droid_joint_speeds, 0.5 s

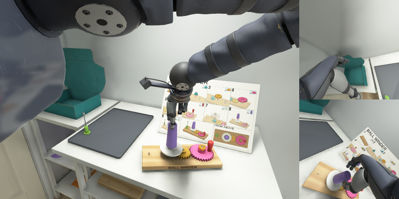R joints 59 99 -104 138 12 -43 83, 326 -369 177, 0 0 -100, 100 -9 0, 42, tips 15 18 124, 24 75 125, 6 75 125, -10 40 63, -21 39 58. L joints 104 17 -72 80 66 -96 59, 609 32 549, 0 0 -100, -100 0 0, 96, tips 15 12 123, 21 -106 124, 4 -106 125, -13 -107 122, -28 -104 102. Torso joints 833. Camera -181 -282 476, 92 -1 -39, -1 -100 0

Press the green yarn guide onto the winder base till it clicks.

[0.11, -0.38, 0.19, 0.02, 0.43, -0.08, -0.61, 0.72, -0.002, 0.007, -0.002, 0.000, -0.007, -0.001, 0.000, -0.005, -0.002, 0.000, 0.000, 0.000, 0.000, 0.000, 0.000, 0.00, 0.00, 0.00, 0.00, 0.00, 0.00, 0.00, 0.00, 0.000, 0.000, 0.000, 0.000, 0.000, 0.000, 0.000, 0.000, 0.000, 0.000, 0.000, 0.000, 0.000, 0.000, 0.000, 0.000]
